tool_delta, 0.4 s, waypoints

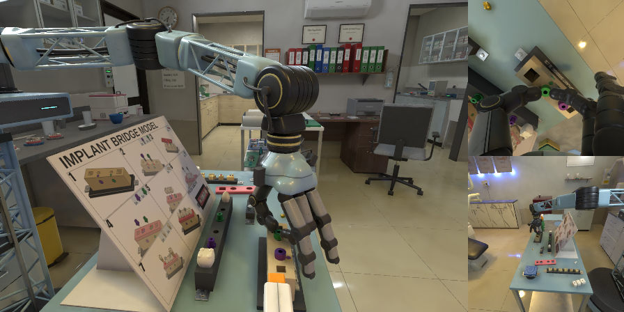R 88 295 433, 0 100 0, 59 0 -81, 12, tips 0 -20 157, 30 99 175, 0 16 160, -30 94 176. Camera 1224, 0 29 96, 100 1 0

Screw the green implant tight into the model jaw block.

R499499501500500496501t500499500i500500500m500501500r500500500
